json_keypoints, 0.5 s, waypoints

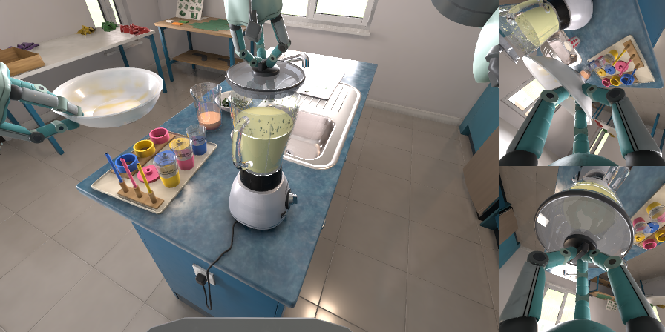R 595 -22 476, 32 -19 -93, 50 86 0, 4, tips 0 -17 145, 3 5 145, -6 5 145. L 455 300 429, 60 -41 -69, -56 40 -72, 0, tips 0 7 146, 4 -6 145, -5 -6 146. Base. Head 0 43. Camera 110 4 644, 73 0 -69, 0 -100 0
{"right": {"points": [556.3, 1.2, 587.1, 589.0, -32.2, 476.0, 601.1, -11.5, 475.9], "thumb": [0.0, -16.7, 145.1], "index": [3.4, 4.5, 145.1], "middle": [-6.1, 4.5, 144.6]}, "left": {"points": [383.5, 349.2, 511.6, 449.3, 303.9, 421.6, 460.6, 295.9, 436.0], "thumb": [0.0, 6.9, 145.6], "index": [4.0, -6.3, 145.2], "middle": [-5.2, -5.7, 146.0]}, "base": [0.0, 0.0, 0.000], "head": [0.001, 0.750]}

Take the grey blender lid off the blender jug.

{"right": {"points": [556.7, -0.6, 569.2, 578.0, -53.1, 458.2, 612.1, 5.4, 457.7], "thumb": [0.0, 18.2, 119.9], "index": [-33.5, -19.5, 98.2], "middle": [31.8, -18.5, 99.7]}, "left": {"points": [383.5, 349.5, 512.4, 434.3, 314.3, 402.8, 476.7, 284.7, 458.2], "thumb": [-2.0, -30.4, 112.3], "index": [-28.4, 23.4, 104.4], "middle": [32.8, 20.3, 98.0]}}
